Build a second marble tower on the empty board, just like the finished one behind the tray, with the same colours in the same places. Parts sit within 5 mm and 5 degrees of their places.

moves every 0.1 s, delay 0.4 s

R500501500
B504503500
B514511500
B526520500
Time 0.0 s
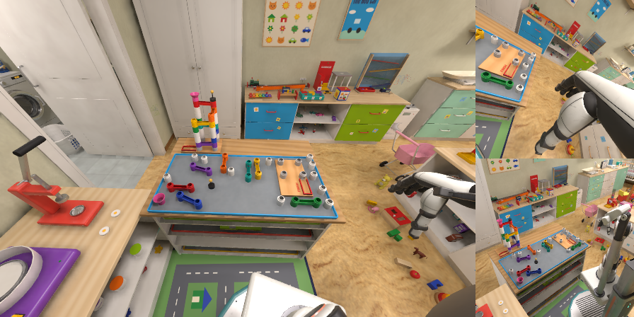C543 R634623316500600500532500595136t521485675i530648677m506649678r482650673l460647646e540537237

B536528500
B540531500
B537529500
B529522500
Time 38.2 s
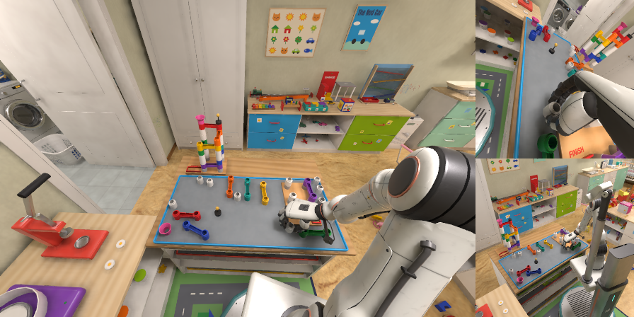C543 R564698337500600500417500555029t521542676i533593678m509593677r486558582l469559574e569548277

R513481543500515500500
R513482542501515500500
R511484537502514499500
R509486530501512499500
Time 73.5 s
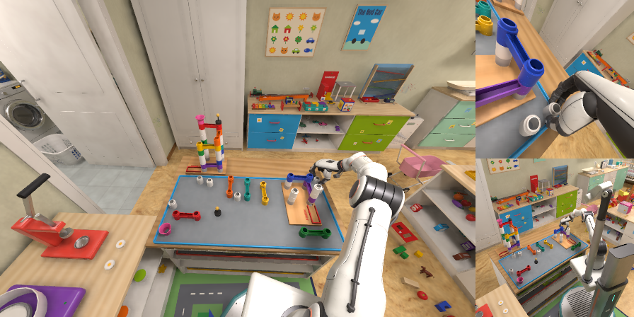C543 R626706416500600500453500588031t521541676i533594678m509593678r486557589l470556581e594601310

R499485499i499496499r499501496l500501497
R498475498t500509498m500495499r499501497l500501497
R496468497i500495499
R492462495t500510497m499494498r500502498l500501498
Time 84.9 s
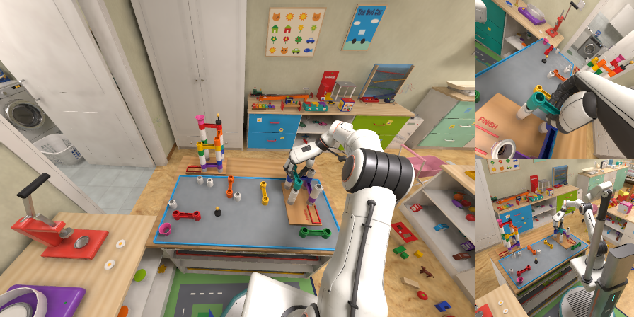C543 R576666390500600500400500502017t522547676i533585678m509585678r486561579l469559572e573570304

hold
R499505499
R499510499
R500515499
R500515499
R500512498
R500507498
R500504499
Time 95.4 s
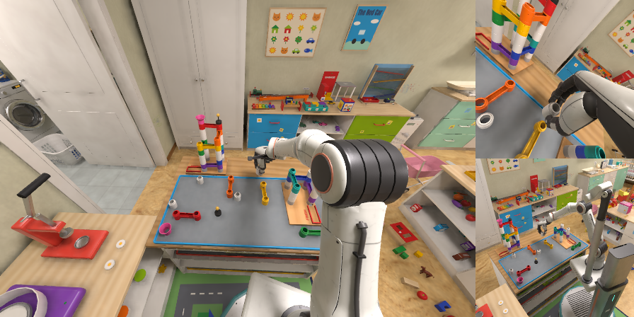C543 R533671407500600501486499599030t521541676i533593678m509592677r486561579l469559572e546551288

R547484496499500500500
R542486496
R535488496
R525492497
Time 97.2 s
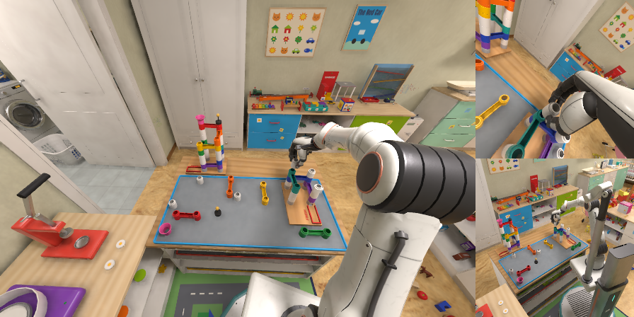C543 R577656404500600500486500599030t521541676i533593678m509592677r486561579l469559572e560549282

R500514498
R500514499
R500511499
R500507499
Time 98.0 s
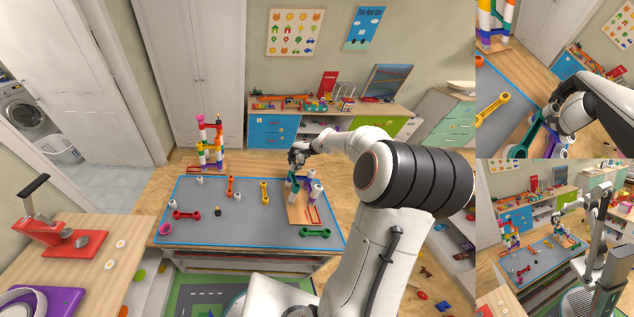C543 R577662404500600499486501599030t521541676i533593678m509592677r486561579l469559572e561551285

R500504499
R500503499
hold
Rm500496499
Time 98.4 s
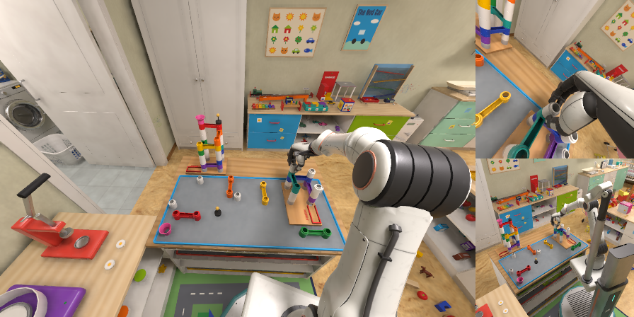C543 R577664404500600499486500599030t521541676i533593678m509592677r486561579l469559572e561551286

hold
hold
R500502498t500505499i500497499m500498499
R500501498t500499500i500499500m500499500
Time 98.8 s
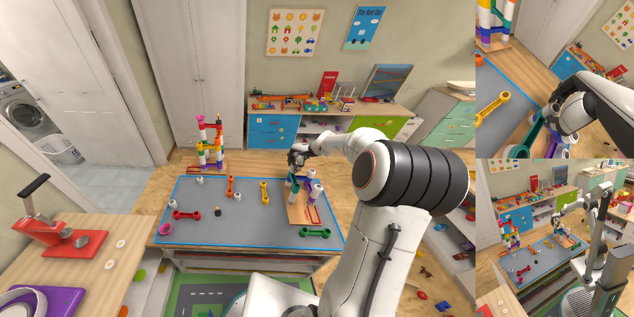C543 R577665404500600500486500599030t521541676i533593678m509592677r486561579l469559572e561551286

Ri500501500m500501500
Rt500499500i500502500m500502500
Rt500498500i500503500m500503500
Rt500497500i500503500m500503500
R500499499t500493500i500507500m500507500r500498505l501498503
R500496499i500505500l501497505
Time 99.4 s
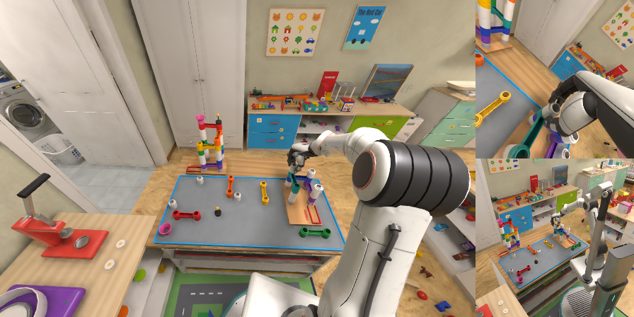C543 R577665404500600500486500599033t521539676i534594678m509593678r486561579l469559572e561551286

R500491499i500504500m500505500r500497510l501497508
R498488499
R486487499r500500505l500500504
R472489498500501500500r500500503l501500502
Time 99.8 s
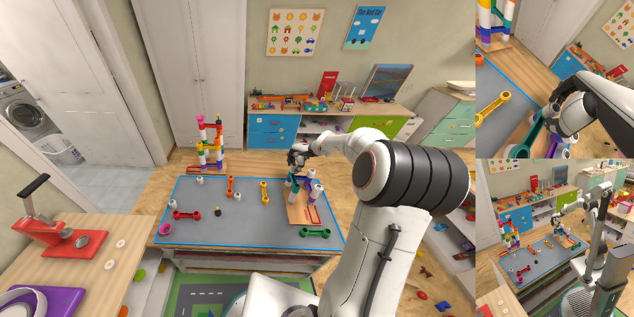C543 R577664404500600499486500599043t521534676i534599678m509598678r486560582l469558574e561551286

R460498498500502500500r500500503l501500503
R453508498500502500500t500498500i500501500m500501500
R450513498r500499502l500500502
R450514498500501500500
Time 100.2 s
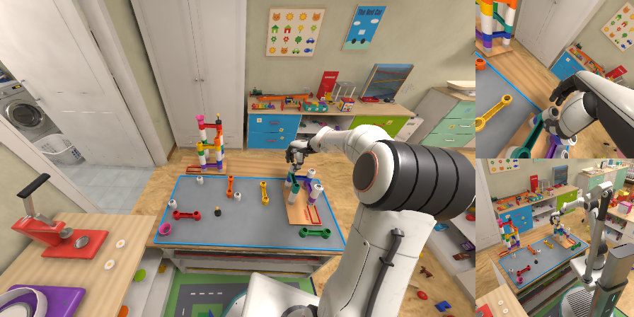C543 R572659404500600500486500599048t521532676i534601678m509601678r486558590l469556581e559550284

R449514497500502500500
R450515497500502500500
R451514498501502500500
R450514498501502501500
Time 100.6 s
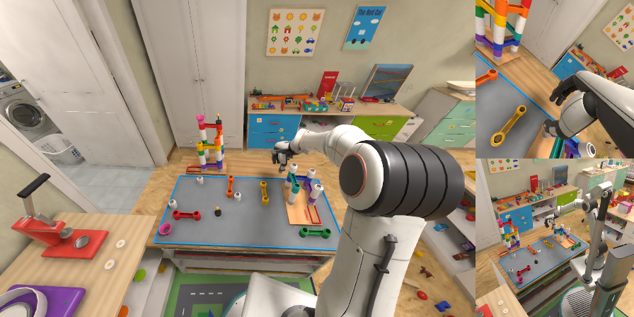C543 R552662403500600499489501599050t521530676i534602678m509602678r486557593l470556584e552548282

R450513497500502501500
R451513497500502501500
R451514498
R450514498501502500500
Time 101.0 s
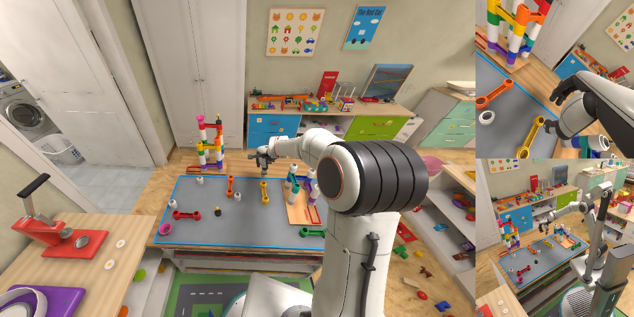C543 R530669403501600500492500600051t521530676i534602678m509602678r486557593l470556584e545549284

R450514499
R450514500501502501500
R452513502500502501500
R452514503500502501500
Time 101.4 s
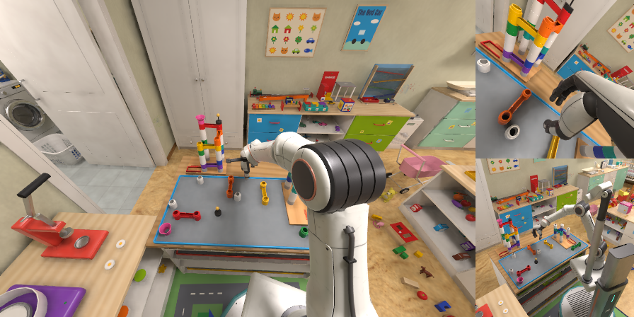C543 R508675402501600499494501600051t521530676i534602678m509602678r486557593l470556584e536551287

R451514506501502501500
R451514507
R451513510501501500500
R453513511501502500500
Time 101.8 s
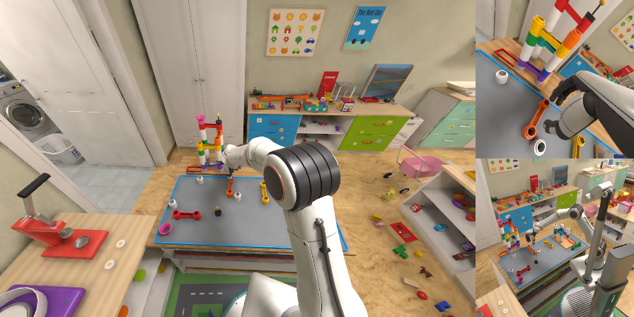C543 R485681403501600499497501600051t521530676i534602678m509602678r486557593l470556584e526557292

R453513514501502501500
R454513515501502501500
R460512514
R467510513
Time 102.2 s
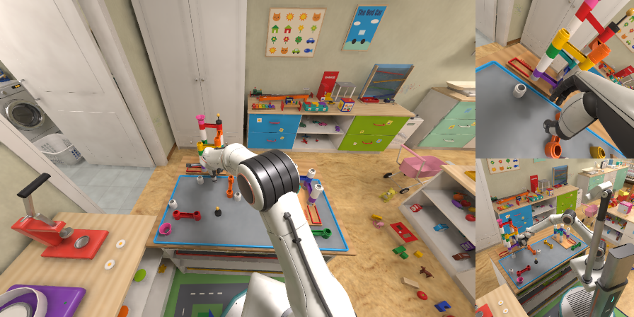C543 R464687407501600499500501600051t521530676i534602678m509602678r486557593l470556584e515567298

R477506511501501501500
R484504507
R492502503
hold
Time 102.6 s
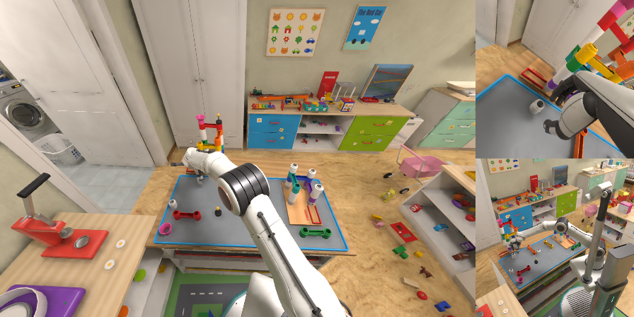C543 R445693413501600499502501600051t521530676i534602678m509602678r486557593l470556584e504582304

hold
hold
hold
hold
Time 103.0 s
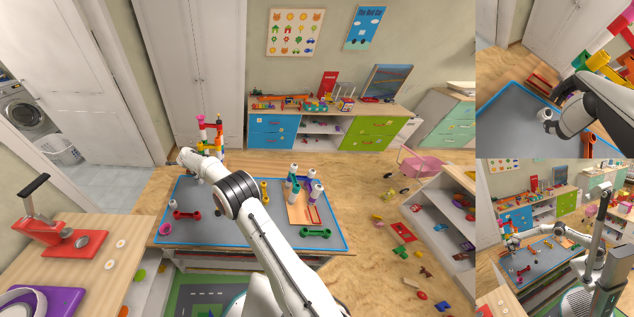C543 R438694416500600499503501600051t521530676i534602678m509602678r486557593l470556584e500591306

hold
R502499499
hold
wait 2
R500507498
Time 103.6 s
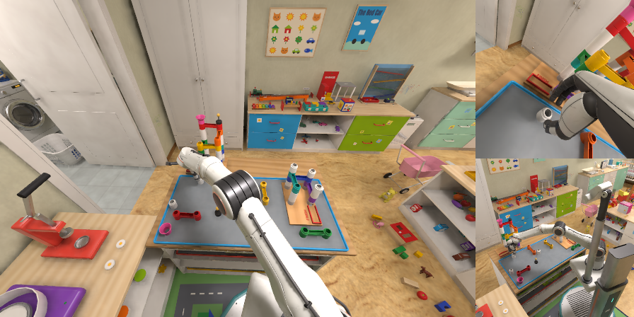C543 R439694416500600500503500600051t521530676i534602678m509602678r486557593l470556584e500591306

R500515498501500500500
R500520498
R501520499t500502500i500498500m500498500
R501517499t500508500i500492500m500492500
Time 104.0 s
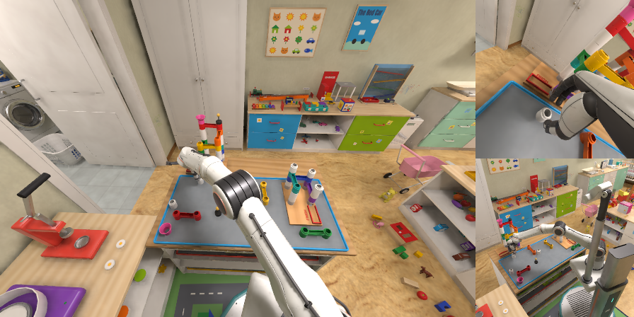C543 R439694416500600500503500600051t521530676i534602678m509602678r486557593l470556584e500591306

R501514499t500511500i500489500m500489500
R500507499t500511500i500490500m500490500
R500504499t501502500i500499500m500499500
Rt501505499i499498499m500499499r500501497l501500498
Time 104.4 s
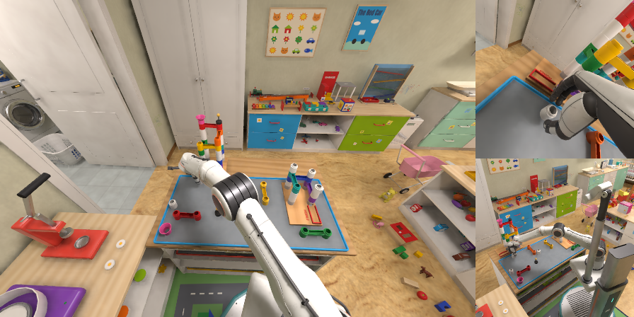C543 R439703416500600500503500600049t521531676i534601678m509601678r486557593l470556584e499595307

Rt501510497i499496498m500497498r500500496l501501496
Rr500500496
R501500499t501510498i499494499m500495499r500500496l501501496
Rr500500496l501501497
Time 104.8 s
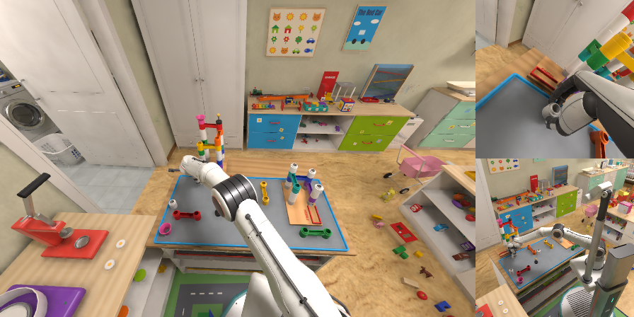C543 R438706416500600500503500600033t521539677i534593678m509593678r486557593l470556584e498597308

Rr499500496l500501497
R501499498i499494499r499501496l500501497
R501492498t500510498r500501496l500501497
R500483499
